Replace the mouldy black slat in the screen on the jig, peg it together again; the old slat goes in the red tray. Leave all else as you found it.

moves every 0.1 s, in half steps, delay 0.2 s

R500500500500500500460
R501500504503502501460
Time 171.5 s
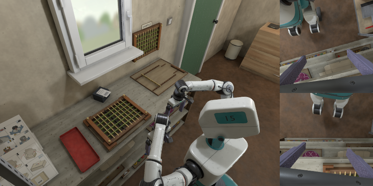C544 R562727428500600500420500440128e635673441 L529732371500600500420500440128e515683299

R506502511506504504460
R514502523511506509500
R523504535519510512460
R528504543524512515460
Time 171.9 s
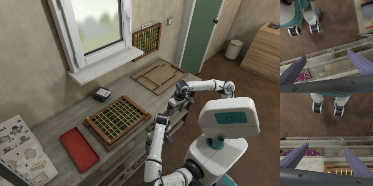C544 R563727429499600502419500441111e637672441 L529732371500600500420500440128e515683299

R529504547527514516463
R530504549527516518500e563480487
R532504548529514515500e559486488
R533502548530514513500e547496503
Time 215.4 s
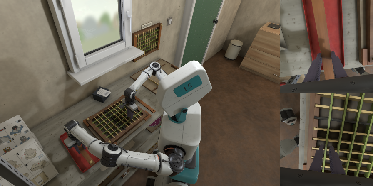C544 R485768453501600500431500573018e531689511 L409762379500600500571500571029e470686335

R500500500
hold
R500500500
hold
hold
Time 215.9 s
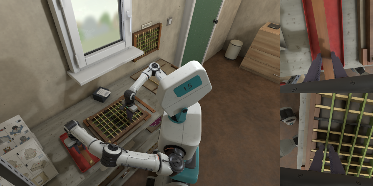C544 R485771452500600500430500571018e530690511 L409762379500600500571500571029e470686335

R500508500
R502516499
R502526499500498500500
R500532500
R500526500
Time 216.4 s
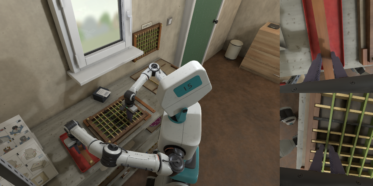C544 R485773452500600500429500571018e530691511 L409762379500600500571500571029e470686335

R500516500
hold
hold
R500500500500500500482
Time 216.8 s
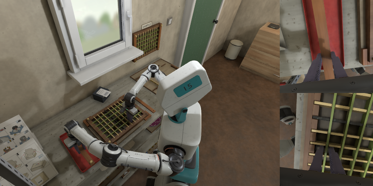C544 R485778452500600500429500570018e529693511 L409762379500600500571500571029e470686335

hold
hold
hold
hold
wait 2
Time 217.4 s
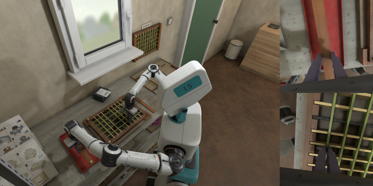C544 R485778452500600500429500570005e529693511 L409762379500600500571500571029e470686335

hold
R500490500
R500480500
R500468500
R503458503500502500500
R516454516500506500500
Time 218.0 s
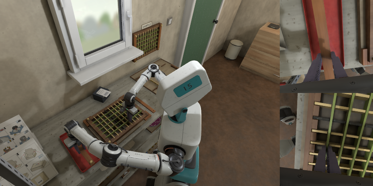C544 R485776452500600500429500570005e529693511 L409762379500600500571500571029e470686335

R535458534500514500500
R554470553499522498500e574490542
R567484566499526498500e593500548
R572494573499528498500e603516547
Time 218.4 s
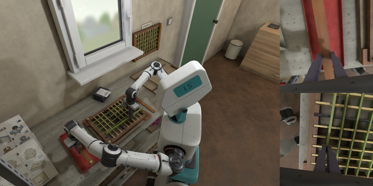C544 R489767456499600500433499574005e536689514 L409762379500600500571500571029e470686335

R572498574501528497500e605526540
R571500577501530497500e610532532
R567500578502530499500e613538522
R566502581502530499500e614542511
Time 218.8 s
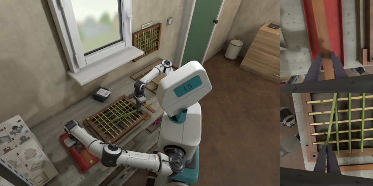C544 R504764472500600499450500587005e558692524 L409762379500600500571500571029e470686335

R562502582501530497500
R559500585501530497500
R558500588502530499500
R555500591502530499500
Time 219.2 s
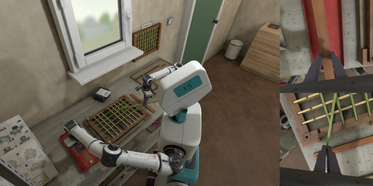C544 R518764489500600499471501596005e584702527 L409762379500600500571500571029e470686335

R551500592502530499500
R547500594501530497500
R546500596501530497500
R545500599502530499500
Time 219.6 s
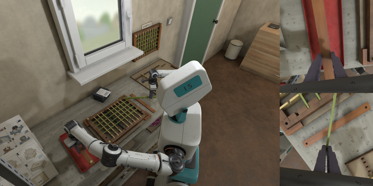C544 R530764509499600499494501600005e603713523 L409762379500600500571500571029e470686335

R540500598502532499500
R537500600504532499500
R533500601504530499500e508486497
R530500604502530499500e499484503
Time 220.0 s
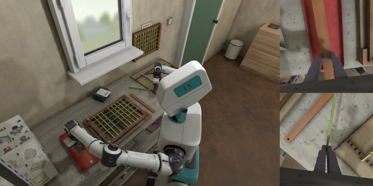C544 R540764530499600498518502598005e612717518 L409762379500600500571500571029e470686335

R526500605502530499500e486488509
R521498605504530499500e476486515
R519498604504528499500e470486517
R518502606502528499500
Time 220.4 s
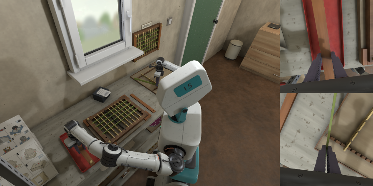C544 R547765552500600499540501591005e612714518 L409762379500600500571500571029e470686335

R516508607502528499500
R512520602504528499500
R510536590504526499500
R508548565504518499500
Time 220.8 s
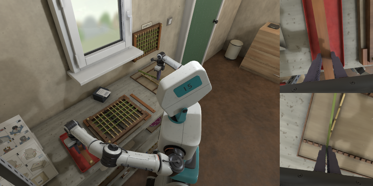C544 R551765574500600498560502580005e603711523 L409762379500600500571500571029e470686335

R504552543504510501500
R500542523
R499526509
R499512503
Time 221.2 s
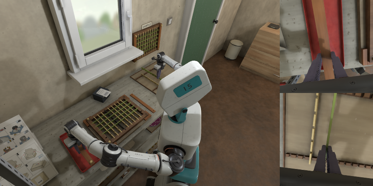C544 R553774588500600499570501571005e594708526 L409762379500600500571500571029e470686335

hold
hold
hold
R497504497
R494510496
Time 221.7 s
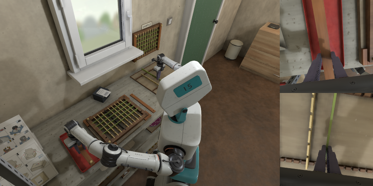C544 R553779590500600500571500571005e593708526 L409762379500600500571500571029e470686335

R497514497
R499516498
R500518500
R500516500500502500500
